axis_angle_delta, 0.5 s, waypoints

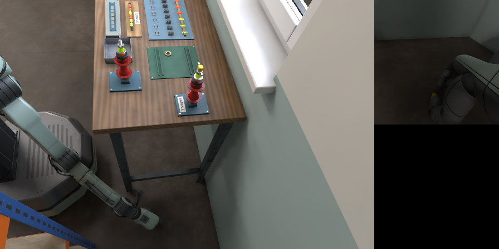R 570 -398 32, 28 22 -93, 61 -79 -1, 14, tips 22 33 128, 23 80 130, 8 52 90, -13 48 80. Base. Camera 499 -666 1467, 23 48 -85, 96 -24 13

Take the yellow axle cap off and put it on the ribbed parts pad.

position: 0.4 0.0 -3.5; rotation: 0.08 -0.03 -1.00 1.5; gripper: 1.5; thumb: 0.0 0.0 0.0; index: 0.0 0.0 0.0; middle: 0.0 0.0 0.0; ring: 0.0 0.0 0.0
base: 0.0 0.0 0.0
